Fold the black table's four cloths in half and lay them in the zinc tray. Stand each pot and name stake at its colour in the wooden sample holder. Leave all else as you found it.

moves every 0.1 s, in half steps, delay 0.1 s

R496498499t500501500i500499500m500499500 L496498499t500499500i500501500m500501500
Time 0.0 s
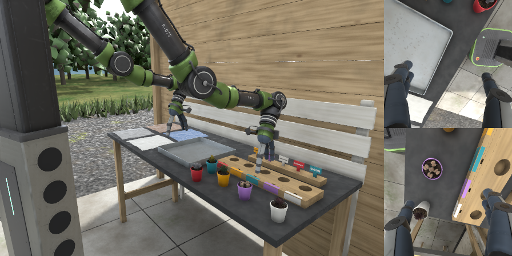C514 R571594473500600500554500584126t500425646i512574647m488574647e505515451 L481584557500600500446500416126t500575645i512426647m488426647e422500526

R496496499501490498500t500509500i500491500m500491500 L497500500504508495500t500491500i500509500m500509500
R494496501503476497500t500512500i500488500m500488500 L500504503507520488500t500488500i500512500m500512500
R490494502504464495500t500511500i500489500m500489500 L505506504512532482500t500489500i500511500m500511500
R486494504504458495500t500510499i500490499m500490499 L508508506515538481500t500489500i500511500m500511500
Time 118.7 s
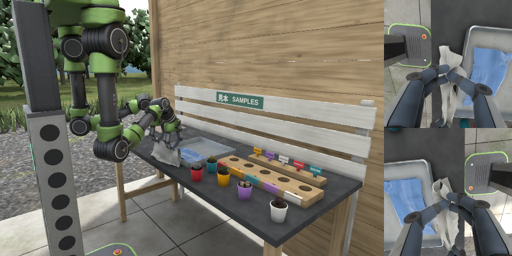C514 R478605553499600499420499440000t500494642i512506644m488506644e427576470 L453605585499600499580502559000t500506642i512495644m488495644e359576562

R527498520 L525500519499500504500
R527500520497500503500 L525500519
R525500519 L527500522499500502500
R527500520499500504500 L527500522497500501500
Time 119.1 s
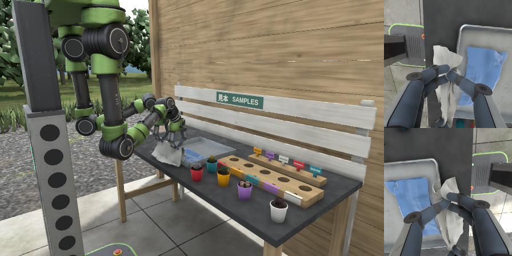C514 R482605556497600498420496440000t500494642i512506644m488506644e430576476 L458605589496600498580504559000t500506642i512495644m488495644e366576563

R527500520 L527500522497500503500
R527502520496500505500 L527502520496500505500
R525506519494500506500 L525506519496500507500
R519504513 L519504513496500507500
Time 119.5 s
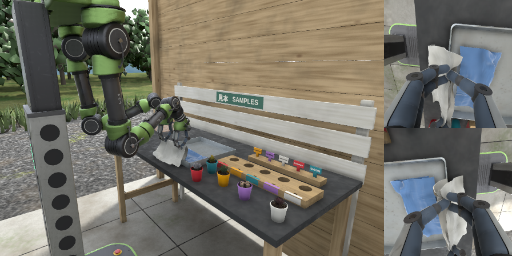C514 R487606560495600496420494440000t500494642i512506644m488506644e433576481 L463606593495600496580507559000t500506642i512495644m488495644e372576565

R508502507497500503500
hold
hold
hold
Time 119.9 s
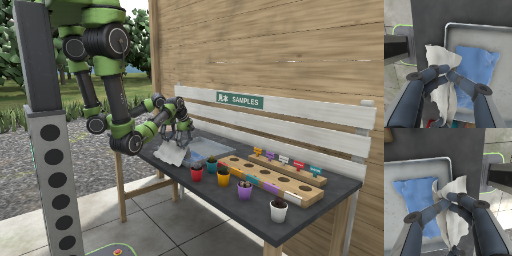C514 R490606562492599494420490440000t500494642i512506644m488506644e436575485 L465606594491599494580511559000t500506642i512495644m488495644e376575566

hold
R511502506499500504500 L508502507497500503500
R519506513495500509500 L518506515496500507500
R527508520492500510500 L527508520492500510500
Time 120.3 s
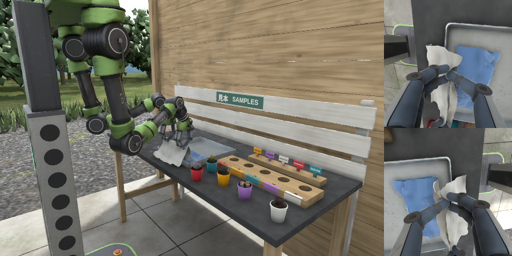C514 R490606562492599494420489440000t500494642i512506644m488506644e436575485 L465606594491599493580511559000t500506642i512495644m488495644e377575566

R527510520490500511500 L529510520492500512500
R527508520490500511500 L527508522492500512500
R525508519492500512500 L525508521492500512500
R523508518492500512500 L522508518492500512500
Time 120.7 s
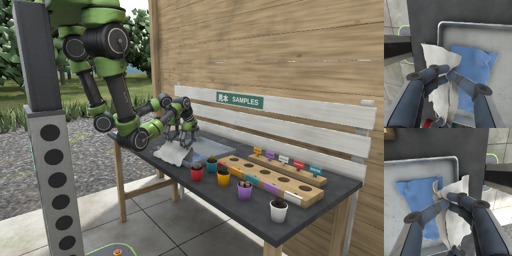C514 R494608565485598488421481441000t500494642i512506644m488506644e442573493 L470608598484598489579519558000t500506642i512495644m488495644e385573569

R522510516492500512500 L520510515490500511500
R521512513492500512500 L518512515490500511500
R517512512492500510500 L518512515492500510500
R517512512492500510500 L517512512492500510500
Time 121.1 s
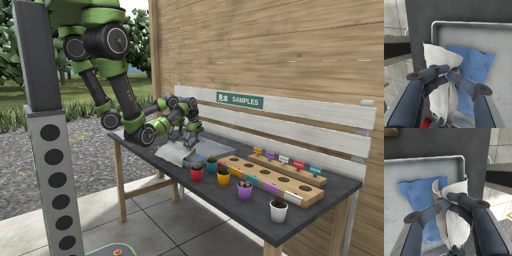C514 R498610568477596483423472442000t500494642i512506644m488506644e447571499 L474610601477596483577528557000t500506642i512495644m488495644e393571573

R515512511492500510500 L515512511492500510500
R517512512492500512500 L515510511492500512500
R515512511492500512500 L515512511492500512500
R515510511492500510500 L517512512492500510500
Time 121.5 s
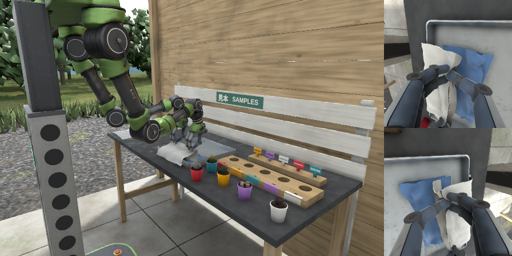C514 R501612570471593479425464444000t500495642i512506644m488506644e452568504 L477612603471593479575536555000t500506642i512495644m488495644e399568576

R515510511492500510500 L517512512492500510500
R515512511492500510500 L515512511492500510500
R515514511492500510500 L513512511492500510500
R515514511493500508500 L513514511493500508500
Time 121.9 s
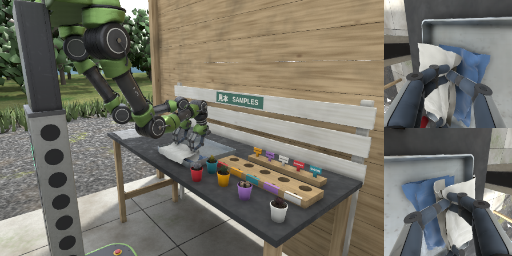C514 R504614572465590474428457446000t500495642i512506644m488506644e457564509 L480615605465590474572544553000t500506642i512495644m488495644e406564579

R516514509493500508500 L513514511493500508500
R514514509493500508500 L513514511493498508500
R514512509493502508500 L513512511495498509500
R511512510493502508500 L513512511495500509500
